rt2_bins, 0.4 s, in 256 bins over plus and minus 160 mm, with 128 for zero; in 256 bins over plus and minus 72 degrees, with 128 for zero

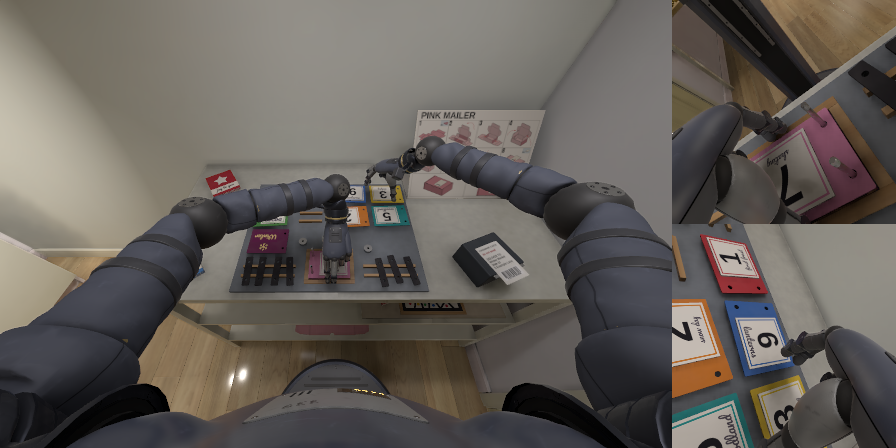R 681 -151 91, 1 2 -100, 71 70 2, 96, tips 15 -9 124, 24 102 125, 6 102 125, -10 40 66, -21 39 59. L 441 15 28, -1 0 -100, 100 1 -1, 96, tips 15 9 124, 24 -102 125, 7 -102 126, -9 -40 63, -21 -39 57. Base. Head 0 52. Camera 125 0 616, 61 0 -79, 0 -100 0

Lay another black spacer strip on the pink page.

0 128 128 128 128 128 128 0 128 128 128 128 128 128 128 128 128 128 128 128 128 128 128 128 128 133 128 128 130 3 128 128 128 128 128 128 128 128 128 128 127 129 128 128 130 128 128 128 128 128
